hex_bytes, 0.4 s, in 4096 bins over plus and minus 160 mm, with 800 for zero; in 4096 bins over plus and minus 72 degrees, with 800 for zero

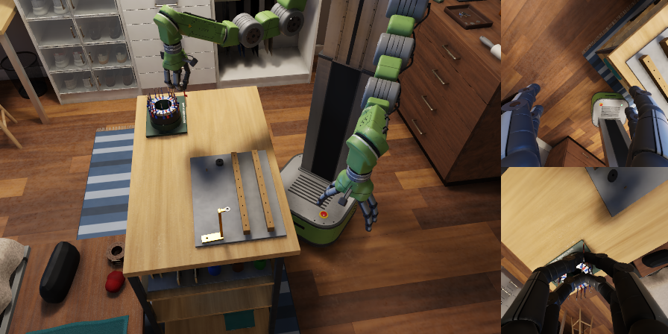R -259 838 1169, 0 100 0, -42 0 -91, 0, tips 18 -6 145, 18 5 145, -18 5 145, -18 -5 145. L 271 869 635, 0 100 0, -82 0 58, 126, tips 18 74 147, 18 -74 147, -18 -74 147, -18 74 147. Base. Camera 1908, 0 74 68, 100 0 0

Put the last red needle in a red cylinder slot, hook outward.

4277A77A97FB7FDBA0FFF800800800800800800800800800800800800800800800800800800000800800800800800800800800800800800800800800800
